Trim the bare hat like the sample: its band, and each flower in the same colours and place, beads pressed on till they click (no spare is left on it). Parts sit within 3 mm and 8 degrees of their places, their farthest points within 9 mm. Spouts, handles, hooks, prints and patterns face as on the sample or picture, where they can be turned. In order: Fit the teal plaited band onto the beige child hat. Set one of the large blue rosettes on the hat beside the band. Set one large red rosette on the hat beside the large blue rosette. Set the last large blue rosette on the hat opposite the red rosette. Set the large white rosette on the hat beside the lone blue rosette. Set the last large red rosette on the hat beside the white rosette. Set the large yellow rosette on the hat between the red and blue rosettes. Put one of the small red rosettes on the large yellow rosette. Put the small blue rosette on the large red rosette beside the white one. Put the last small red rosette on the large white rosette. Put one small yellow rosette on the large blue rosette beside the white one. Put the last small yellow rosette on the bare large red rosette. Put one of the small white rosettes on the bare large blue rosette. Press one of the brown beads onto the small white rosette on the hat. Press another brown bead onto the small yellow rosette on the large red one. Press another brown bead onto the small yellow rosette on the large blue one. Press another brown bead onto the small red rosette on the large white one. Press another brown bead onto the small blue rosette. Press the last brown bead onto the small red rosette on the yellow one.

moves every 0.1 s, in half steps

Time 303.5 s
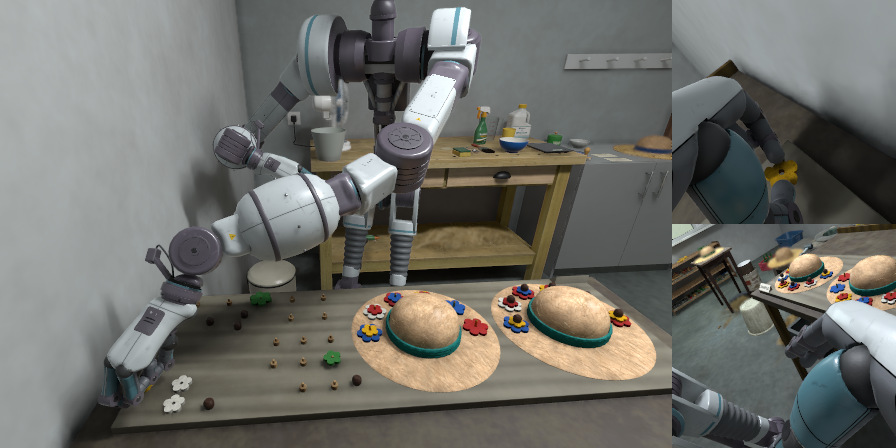C524 R478583509557562554566505425119t521486652i530630654m506630655e406571607 L417625353486599500532505594010t524464633i526422635m509445587e534544430

L502476500m500500502e511474481
L504450500m500500502e520460470
L512424501500498500500i500499500m500500502e540464465
L527420510e560480464
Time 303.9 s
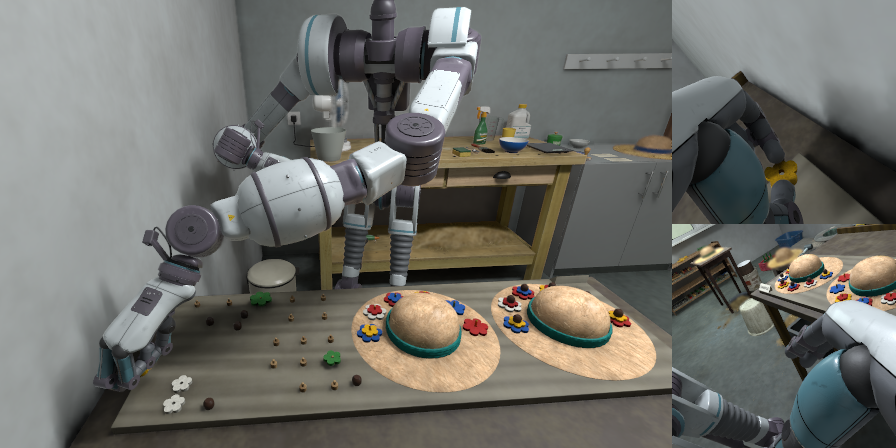C524 R478583509557562554566505425119t521486652i530630654m506630655e406571607 L419614354485599499532505595010t524464633i526421635m509446589e539539425

L561436516m500500501e593492457
L590452520e619496457
L608474524502498500500t500499500i500501500m500500499e630504464
L612490528m500500498e627508475
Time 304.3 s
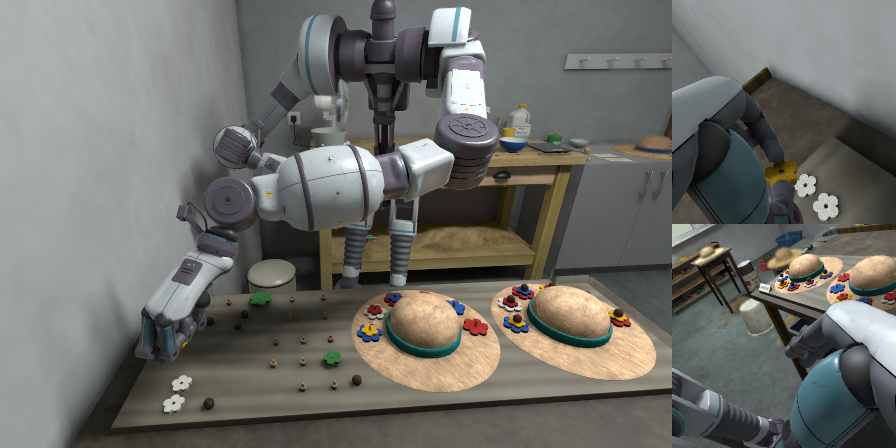C524 R478583509557562554565505425119t521486652i530630654m506630655e407571607 L434605357485599499531506595010t524464633i526421635m509446590e561538418

L612498528i500502500m500500497e623508483
L610498528502498498500e620506491
L612502530e616506498
L612504528i500499500e616504502
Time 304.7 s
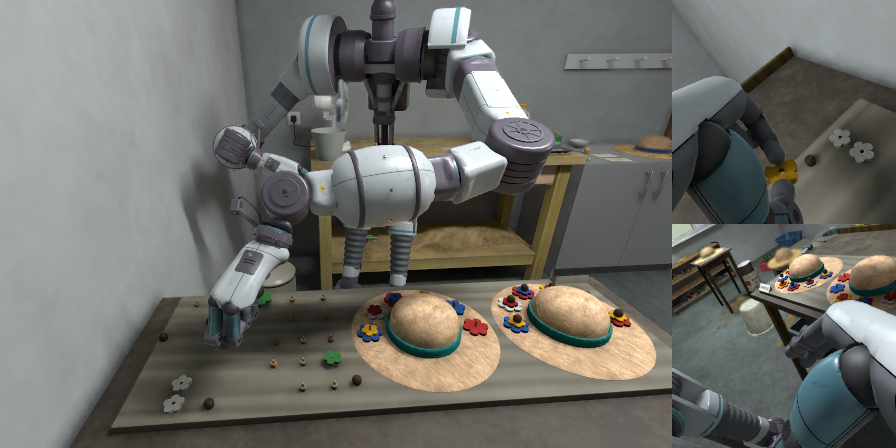C524 R478583509557562554565505425119t521486652i530630654m506630655e407571607 L459604363485599498529506595008t524463633i526423635m509446587e585540415

L614502526t500501500m500500501e615498506
L612504528502498500500m500500502e613498512
L612502528e611494516
L612502528m500500502e610492520
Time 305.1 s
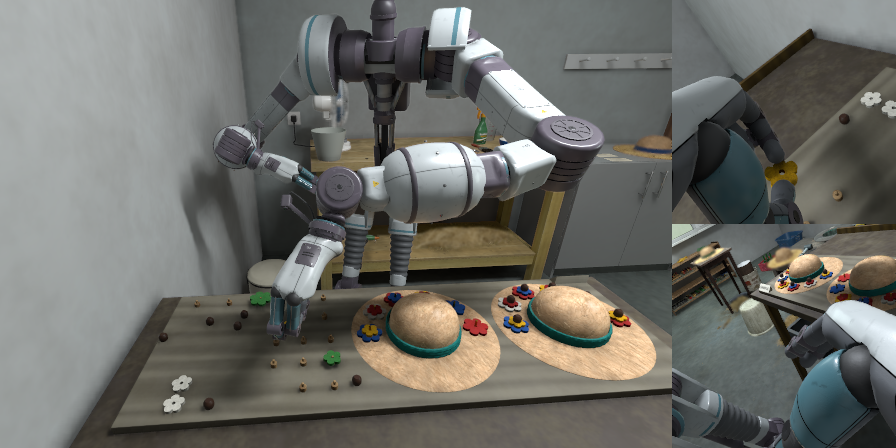C524 R478583509557562554565505425119t521486652i530630654m506630655e407571607 L479604368485599498528506596010t524464633i526421635m509446588e608539418

L612502528502498498500e608490524
L612502528e604486530
L612502528502498500500e605484534
L612500526502498500500e605480538
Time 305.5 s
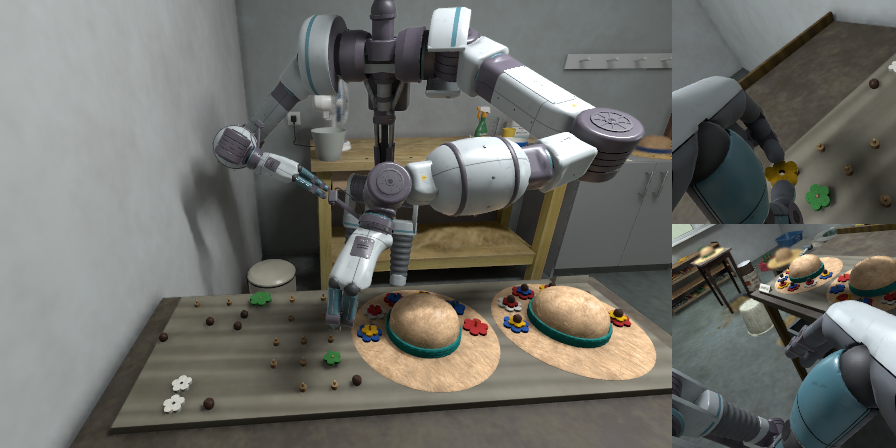C524 R478583509557562554566505425119t521486652i530630654m506630655e407571607 L504604374485599498527506596010t524464633i526421635m509446590e630537424

L612504528e601480541
L610500528e600474545
L612502528502498500500e598470551
L610500526e594466555
